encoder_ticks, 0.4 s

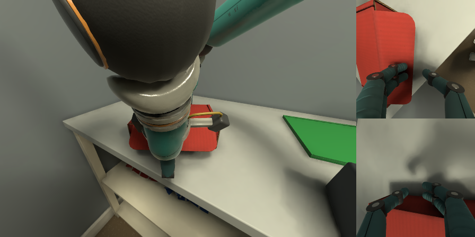R joints 101 22 -108 47 -56 43 -50, 653 11 885, 27 32 -91, -3 -94 -34, 27, tips 0 -22 146, 12 21 147, -12 22 146. L joints 123 23 -122 122 -123 54 -44, 396 14 880, 49 -1 -87, -87 2 -49, 30, tips 0 22 146, 12 -25 148, -12 -23 147. Torso joints 481. Base. Head 0 28. Camera 199 0 1064, 88 0 -47, 0 -100 0
3193,2297,821,2580,1410,2542,1479,27,0,-22,146,12,21,147,-12,22,146,3452,2313,658,3434,649,2666,1552,30,0,22,146,12,-25,148,-12,-23,147,481,0,0,2048,2048,2367

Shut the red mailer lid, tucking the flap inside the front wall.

3193,2297,819,2581,1409,2539,1483,27,0,-23,145,12,21,147,-12,21,147,3467,2309,667,3473,657,2676,1582,27,0,23,146,12,-22,148,-12,-22,146,482,0,0,2048,2047,2367
